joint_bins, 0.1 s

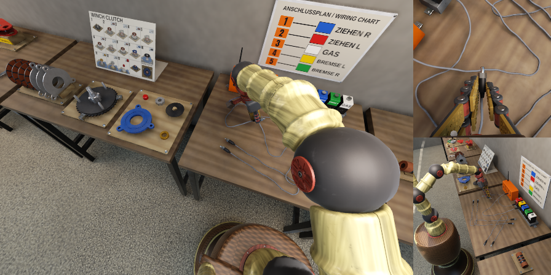R joints -30 -7 59 66 -26 62 97, 579 196 106, 22 -31 -92, -81 -58 0, 13. Torso joints 83. Base. Camera 39 220 739, 48 20 -85, 38 -93 0

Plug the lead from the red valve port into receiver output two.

127 132 126 125 126 123 116 0 128 128 128 128
